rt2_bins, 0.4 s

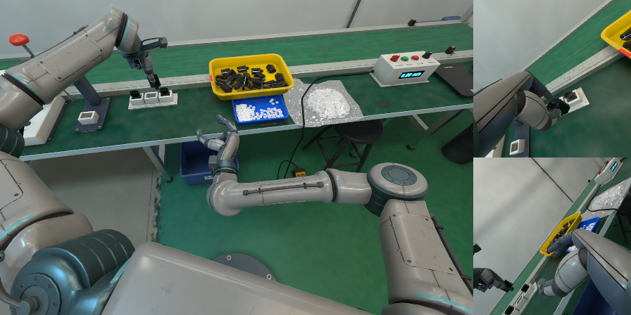R 464 196 149, 53 85 -5, 85 -53 -2, 58, tips 14 11 122, 24 84 123, 6 84 123, -9 32 78, -18 32 71. L 608 462 162, -1 1 -100, -82 -57 0, 0, tips 15 -35 121, 16 -66 123, 7 -33 70, -8 -29 64, -17 -31 56. Camera 117 20 573, 52 15 -84, 28 -96 0

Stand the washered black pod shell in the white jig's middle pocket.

0 128 128 128 128 128 128 96 128 128 128 128 128 128 128 128 128 128 128 128 128 128 128 155 180 111 125 128 100 255 129 128 129 128 128 128 128 128 128 128 128 128 128 128 128
